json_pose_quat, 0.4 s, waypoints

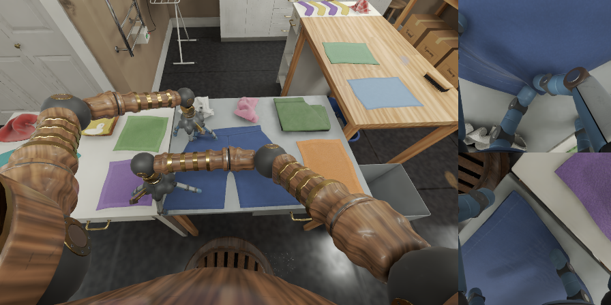R 373 313 838, 0 0 -100, 99 13 0, 109, tips 0 -81 179, 146 0 158, 0 47 179, -146 0 158. L 722 253 816, 0 0 -100, -100 4 0, 1, tips 0 11 175, 117 0 177, 0 -10 174, -115 0 177. Base. Head 5 58. Camera 106 10 1672, 52 4 -85, 9 -100 0
{"right": {"position": [0.373, 0.313, 0.838], "rotation": [0.001, -0.658, -0.753, 0.000], "gripper": 0.109, "thumb": [0.000, -0.081, 0.179], "index": [0.146, 0.000, 0.158], "middle": [0.000, 0.047, 0.179], "ring": [-0.146, 0.000, 0.158]}, "left": {"position": [0.722, 0.253, 0.816], "rotation": [0.002, 0.691, -0.722, 0.000], "gripper": 0.001, "thumb": [0.000, 0.011, 0.175], "index": [0.117, 0.000, 0.177], "middle": [0.000, -0.010, 0.174], "ring": [-0.115, 0.000, 0.177]}, "base": [0.000, 0.000, 0.000], "head": [0.087, 1.013]}

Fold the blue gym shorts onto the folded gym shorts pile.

{"right": {"position": [0.366, 0.312, 0.839], "rotation": [0.000, -0.659, -0.752, 0.001], "gripper": 0.089, "thumb": [0.000, -0.060, 0.179], "index": [0.146, 0.000, 0.157]}, "left": {"position": [0.722, 0.253, 0.815], "rotation": [0.001, 0.691, -0.722, -0.001], "gripper": 0.000, "thumb": [0.000, -0.012, 0.159], "index": [0.116, 0.000, 0.176], "middle": [0.000, 0.023, 0.147], "ring": [-0.116, 0.000, 0.177]}, "head": [0.085, 1.013]}
